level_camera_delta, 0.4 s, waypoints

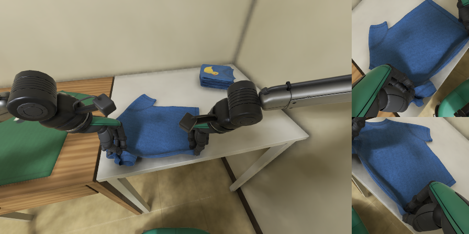R 60 370 204, -1 95 -30, -42 27 87, 0, tips 15 38 125, 22 50 126, 5 47 125, -12 47 122, -27 49 110. L -163 344 176, 11 90 -41, -18 -39 -90, 0, tips 18 -54 119, 22 -64 127, 4 -52 124, -12 -50 122, -28 -52 109. Base. Head 0 34. Camera 406, 0 74 68, 100 0 0

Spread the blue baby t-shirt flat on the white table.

R501495506500506500500t502522491i498488495m500494497r500500500l500500500 L503479516506499501500t502477485i498531486m501508496r500500500l500500500 B500500500
